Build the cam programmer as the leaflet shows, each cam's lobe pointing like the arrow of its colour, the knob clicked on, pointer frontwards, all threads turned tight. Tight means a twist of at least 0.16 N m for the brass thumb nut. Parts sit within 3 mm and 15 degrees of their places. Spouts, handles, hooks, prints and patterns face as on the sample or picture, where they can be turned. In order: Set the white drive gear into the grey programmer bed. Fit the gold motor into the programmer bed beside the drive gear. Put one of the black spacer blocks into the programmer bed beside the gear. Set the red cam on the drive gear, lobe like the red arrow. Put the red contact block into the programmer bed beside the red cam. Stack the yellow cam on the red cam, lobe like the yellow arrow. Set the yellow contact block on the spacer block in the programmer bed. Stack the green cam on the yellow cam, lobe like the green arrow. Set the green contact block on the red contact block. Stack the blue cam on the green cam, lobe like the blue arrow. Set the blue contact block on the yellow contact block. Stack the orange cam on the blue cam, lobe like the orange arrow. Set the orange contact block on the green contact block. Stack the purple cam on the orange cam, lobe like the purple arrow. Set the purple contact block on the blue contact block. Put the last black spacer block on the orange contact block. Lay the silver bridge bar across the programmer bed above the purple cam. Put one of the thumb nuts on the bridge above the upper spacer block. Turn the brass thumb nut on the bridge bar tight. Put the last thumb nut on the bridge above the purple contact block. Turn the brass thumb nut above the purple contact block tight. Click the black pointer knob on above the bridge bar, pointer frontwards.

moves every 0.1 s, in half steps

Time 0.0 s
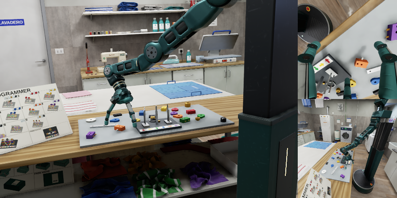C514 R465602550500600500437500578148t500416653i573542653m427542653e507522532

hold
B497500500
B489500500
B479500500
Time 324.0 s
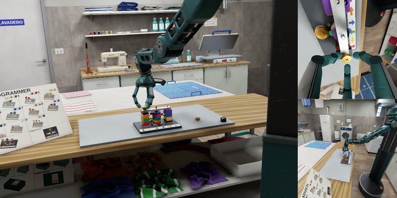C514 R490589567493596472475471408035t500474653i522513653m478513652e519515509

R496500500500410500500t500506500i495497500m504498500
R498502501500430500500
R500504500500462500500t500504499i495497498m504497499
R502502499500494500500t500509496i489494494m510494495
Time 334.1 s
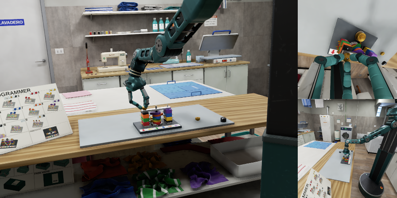C514 R489589567528596501596472505016t500482651i514508651m488507650e518515509

R506504506502610499500i497498499m500500499
R506504503500606500500t500502500i498499500m499500500
R506504503502592499500t500501500i499500500m498501501
R505504502502572499500
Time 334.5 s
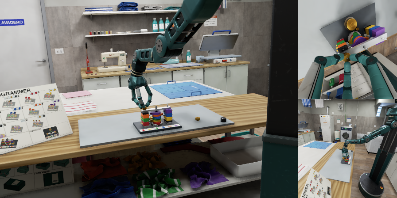C514 R489589567521596480572471436016t500481652i513508651m487507650e519515509

R504504500502540499500i501500500m498501501
Rt500501500i501500501m498501501
hold
hold
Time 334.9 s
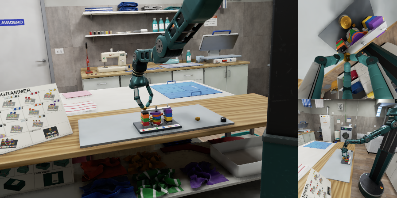C514 R489589567517596477559472424018t500481652i514508651m485509652e519515509

Rt500499500i502501501m498501500
R503504498499496498500t500497500i504503501m496502501
R503504498499494498500t500494500i507504501m494503501
R504502500502490499500t500494500i508505501m494503500
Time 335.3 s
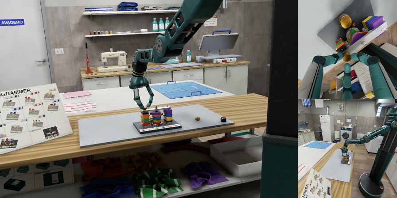C514 R489589567518596477561471426028t500477652i518511652m481511652e518515509

R503500501502476499500m496502500
R502498499502458499500
R499498498504432507500
R503500496507408517500
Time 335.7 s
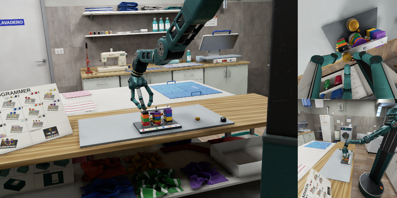C514 R489589567522597488586475456035t500474652i522513652m478513652e520518508

R507502496509396529500
R508504498507396537500t500502500i498499500m502499500
R505504502501412530500t500508500i493496500m507496500
R502504503496432518500t500503499i496498499m504498499
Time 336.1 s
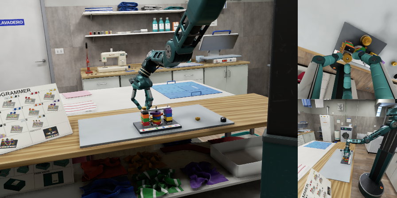C514 R490590567502600501597497524027t500478652i519511652m482511652e527521508

R499504503498462508500t500513495i484491492m516491492
R498502501499492503500t500499500i501500500m502499500
R499500498500518500500t500501500i498499500m501499500
R501498497500538500500t500513494i483490491m516491491
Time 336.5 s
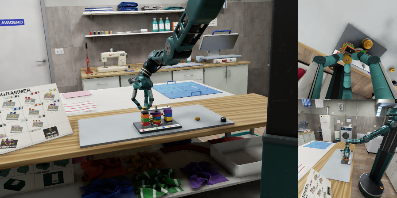C514 R490590567500600500597500525023t500480652i518510652m484509652e528518511

R501500497500560500500t500525486i469482478m530483478
R500502500500576500500t500528482i464479470m534480471
R501500497500584500500t500527483i466480472m533481472
R503498496500586500500
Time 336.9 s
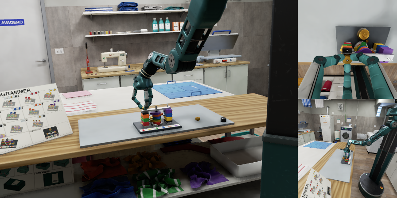C514 R490591567500600500595500469019t500482650i515509651m485509651e530529501

R503498496500584500500t500526484
R501498497500582500500m534481472
R500498496502570499500
R500498496502554499500
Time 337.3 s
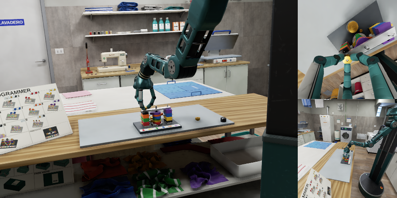C514 R490591567500600500564500423019t500482650i515509651m485509651e529534494

R501498497500532500500
hold
R501498497502502499500
hold
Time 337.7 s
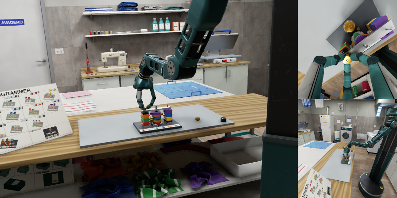C514 R490591567500600500557500418019t500482650i515509651m485509651e528534493

Rt500520489i473485481m527485481
R501498497500498500500t500507497i490494495m510494495
Rt500499500i500500501m500500501
R501496497500496500500t500499500i501500500m499501500
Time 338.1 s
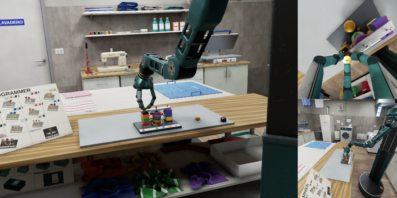C514 R490590567500600500558500419022t500480651i517510652m484509652e528534493

R501498497500492500500t500499499i501501499
R499498498500482500500t500499499i501501499m498501499
R500498500500470500500
R502498499499446498500
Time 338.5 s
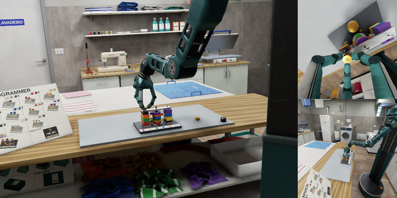C514 R490590567500600500572500431026t500478650i518511651m482510651e529534494

R502500499499426498500
R500500500500418500500
R501500502501416502500
R499500503500416500500
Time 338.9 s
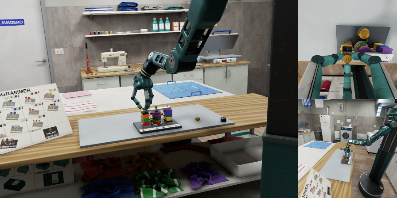C514 R490590567500600500599500486027t500478650i519511651m482510651e530529501

R499500503500418500500t500496502i503501501m499500502
R498500501498428501500m501499502
R501500502500446500500
R501500502500472500500m504498500
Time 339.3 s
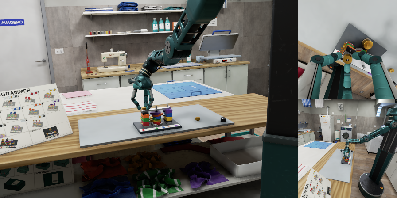C514 R490590567500600500594500533030t500474652i521512652m482510653e527517512

R502502499500496500500t500505499i494497498m507496497
R500500500500518500500t500518493i479488489m521488487
R500500500500538500500t500528485i467481477m533481474
R498498501500560500500t500526484i467481474m535480470
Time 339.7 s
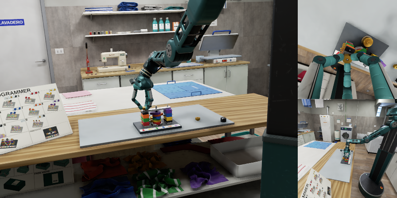C514 R490591567500600499599500514019t500481650i516509650m486508651e528520509

R498496501502576499500
R498496501503582501500
R501496502503584501500
R501496502501586502500t500523486i467481474m533481472
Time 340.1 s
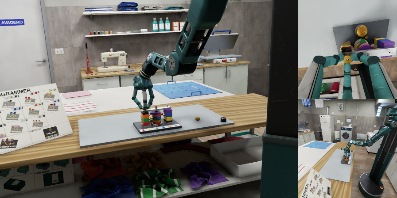C514 R490591567500600500589499454018t500482650i516509650m487508651e530531498

R501496502500584500500
R503496501500570500500
R503496501503554501500
R503496501503530501500
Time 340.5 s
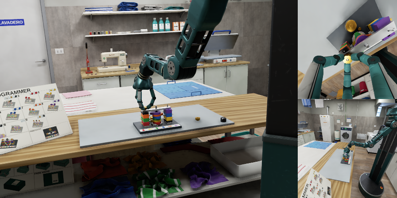C514 R489591567500600500559500419018t500482650i516509650m487508651e528534493

R503496501500512500500
hold
hold
R504494500500500500500t500518490i473485481m527485480
R504494500500498500500t500506497i490494495m510495495
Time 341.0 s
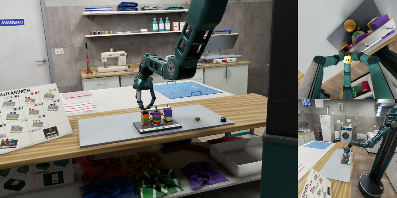C514 R489591567500600500558500418018t500482650i516509650m487508651e528535492

R504494500500496500500t500499500i500500501m499500500
R504494500500492500500t500499500i501500500
R503496501500482500500t500499499i501501499m500500499
R502498499499470498500t500499500i501501499m500500499
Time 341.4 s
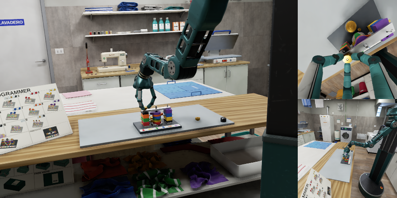C514 R490590567500600501564501423023t500480650i518510651m483510652e529534493

R502500499497448499500t500499500m501499499
R502502499497426499500
R500502500500416500500m501499499
R500502500500414500500
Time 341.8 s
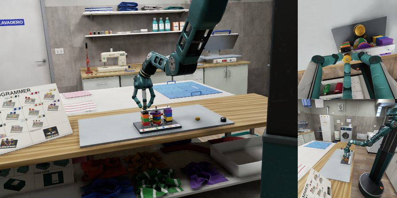C514 R490590567501600500593499463025t500479650i519511650m484509651e530531499

R500500500498416501500
R500500500498418501500t500495502i502501502m497502501
R500500500500430500500i497498502
R501502502500446500500t500501500i497498499m504498498
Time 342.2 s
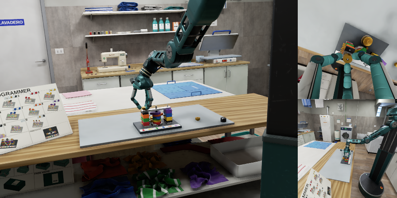C514 R490590567500600500598500522029t500475651i519511652m482510651e528520509

R501502502500472500500t500516494i481489489m521488489
R499500498500496500500t500527486i470483477m532481477
R499498498500518500500t500526484i467481473m533481473
R499498498500534500500t500522487i471483478m529483477
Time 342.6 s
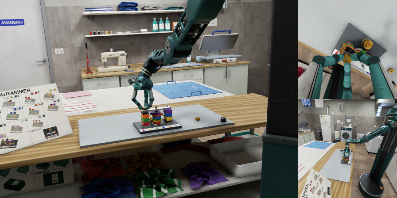C514 R490591567500600500596500528019t500481650i516509650m487508650e528517511

R497498499500554500500t500525485i469482475m531482474
R497498499500568500500m531482475
R496498500503566501500i470483477
R496498500503554501500i471483477m529483476
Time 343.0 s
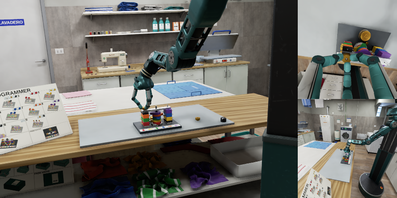C514 R490591566500600499599499486017t500479650i514508649m489507649e530527503

R495498503501532502500
R495506503t500520488i473484478m527484477
Rt500521488m528484476
hold
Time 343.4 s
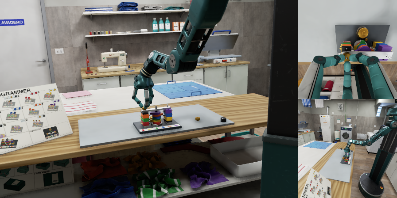C514 R490590567500600499596500474012t500484648i513508649m490506649e530529500

hold
R497506502502512499500
R495506503500522500500
R495506503500532500500
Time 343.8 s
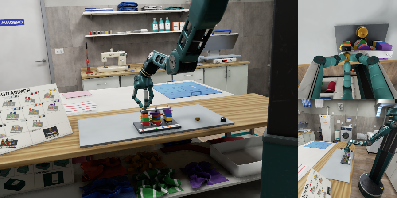C514 R490590567499600500594500467012t500484648i513508649m490506649e530530499

R497506502499540498500
R497506502499536498500
R498506501502530499500
R498506501502520499500
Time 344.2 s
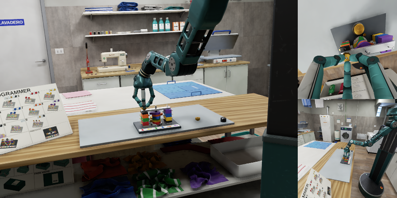C514 R490590567500600500584500446012t500484648i513508649m490506649e530532496

hold
hold
R500508500
Rt500514492i480488486m520489485
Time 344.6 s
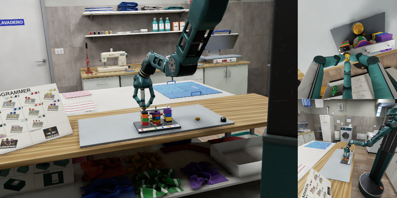C514 R489590567500600500583500444012t500484649i513508649m490506649e529532496

Rt500501500i496498498m502499498
R500506500t500491503i508505503m489506503
R502500499t500489504i511506504m486508504
R502490499t500487505i512507505m486508505
R508476502500504500500t500490504i506504502m494504502
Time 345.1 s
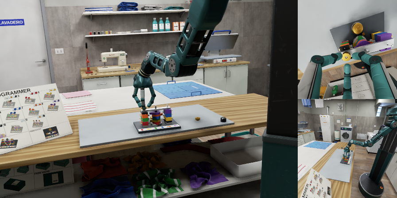C514 R490589567500600500582500443035t500474652i522513652m478513652e529532496

R519462505500506500500t500498501i501501500
R546464513500512500500t500502500
R574472521500518500500t500503499
R594482528498522501500
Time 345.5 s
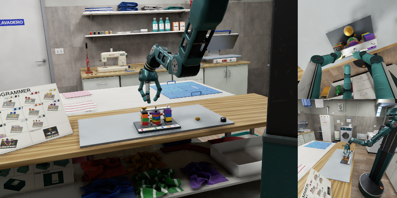C514 R499581570500600500577500436038t500473653i523514652m477513653e533533496

R602490534500526500500
R605492535500526500500
R605492532499526498500
R605492532499526498500
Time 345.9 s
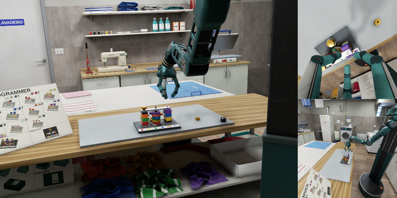C514 R522579578500600500563500422037t500473653i523513652m477513653e543533499

R604494531500526500500
R604494533502526499500
R604492533501524497500
R595494529499522498500
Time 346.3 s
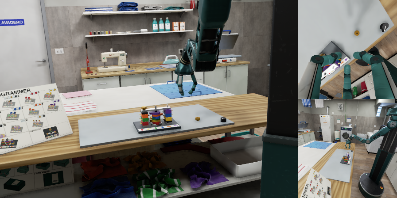C514 R545578585500600499547500412037t500473653i523513652m477513653e552529504

R581494526500520500500
R562496520502514499500
R539498512502508499500
R519498505
